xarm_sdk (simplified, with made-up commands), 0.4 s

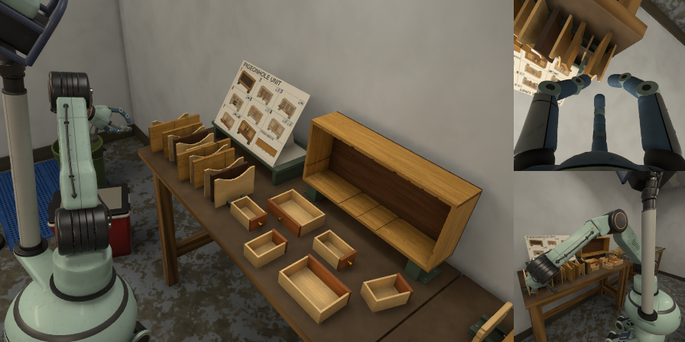R 394 489 154, 80 -15 -58, 19 98 0, 29, tips 0 -22 147, 19 11 146, -19 11 146. Base. Camera -318 -812 943, 62 54 -57, 68 -73 6
arm.set_servo_cartesian([394.1, 488.9, 154.3, -179.8, 54.5, 169.4])
arm.set_gripper_position(171)
arm.move_thumb(0.0, -22.5, 146.7)
arm.move_index(19.4, 11.2, 146.4)
arm.move_middle(-18.9, 11.4, 146.5)
base.move(0.0, 0.0, 0.0)

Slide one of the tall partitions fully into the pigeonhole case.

arm.set_servo_cartesian([441.5, 477.8, 87.2, -180.0, 54.5, 169.4])
arm.set_gripper_position(173)
arm.move_thumb(0.0, -22.5, 147.3)
arm.move_index(19.1, 11.7, 146.6)
arm.move_middle(-19.2, 11.6, 146.6)
base.move(-0.2, -0.1, 0.0)
